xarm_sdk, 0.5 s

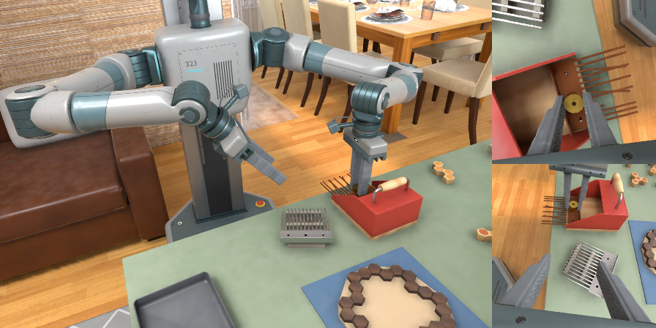R 590 47 174, 1 64 -76, 100 -1 0, 71. L 576 295 44, 0 0 -100, -100 2 0, 28. Camera 1260 -182 653, -81 20 -55, 28 96 -7
right.set_servo_cartesian([590.2, 47.1, 173.9, -179.9, -40.1, 89.3])
right.set_gripper_position(474)
left.set_servo_cartesian([575.7, 294.6, 44.2, 179.9, 0.0, -91.0])
left.set_gripper_position(188)

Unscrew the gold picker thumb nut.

right.set_servo_cartesian([590.3, 47.1, 173.9, -179.9, -40.1, 89.3])
left.set_servo_cartesian([576.2, 293.8, 44.1, 179.9, 0.0, -68.0])
left.set_gripper_position(0)
